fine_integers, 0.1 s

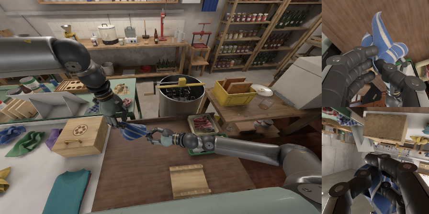R 448 23 218, 40 87 -28, -91 33 -26, 0, tips 0 -4 145, 23 -5 143, 0 13 149, -23 -5 143. L 437 134 370, -12 -17 -98, 84 -55 0, 0, tips 0 8 144, 23 -5 145, 0 -10 147, -23 -6 146. Base. Camera 134 -9 777, 68 -8 -73, -11 -99 0
44849,2326,21821,-12349,14392,6009,0,0,-435,14507,2303,-532,14257,0,1287,14854,-2303,-454,14264,43714,13415,37024,26678,14463,-2801,29,0,784,14439,2303,-455,14549,0,-1014,14730,-2303,-576,14577,0,0,0

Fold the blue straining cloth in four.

44935,1373,22341,-13271,15194,5739,0,0,1264,13540,2303,-522,14255,0,-428,14200,-2303,-478,14245,43814,13896,36353,26184,15249,-2764,0,0,587,14369,2303,-382,14563,0,-577,14561,-2303,-587,14574,21,-8,-2
